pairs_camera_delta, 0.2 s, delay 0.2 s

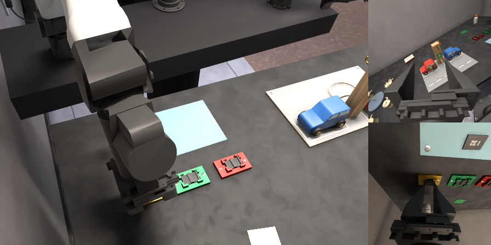R -67 115 541, 16 81 57, 91 -34 22, 21. L 393 -279 683, 8 91 -42, -98 14 14, 75. Camera 522, 6 -63 -77

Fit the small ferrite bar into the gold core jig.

R: position x=+1 y=+2 z=-1 rotation rx=+0.3 ry=-0.1 rz=-0.1 grip=-2 | L: position x=+0 y=+0 z=+0 rotation rx=+0.0 ry=+0.0 rz=-0.1
